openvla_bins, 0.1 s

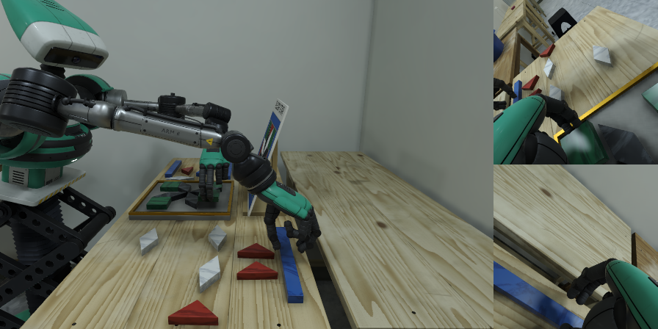R 81 153 607, -1 96 27, 100 1 0, 31, tips 15 24 124, 24 70 125, 6 70 125, -10 40 66, -21 39 60. L -101 72 842, -1 96 27, 0 -27 96, 49, tips 15 -15 124, 24 -79 125, 6 -79 125, -10 -43 56, -22 -42 51. Base. Camera 1155, 0 -96 -27

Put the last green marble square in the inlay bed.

127 129 128 128 128 127 82 128 128 128 128 128 128 128 128 128 128 128 128 128 128 128 127 129 128 126 129 124 91 128 128 128 128 128 128 128 128 128 128 128 128 128 128 128 128 128 128
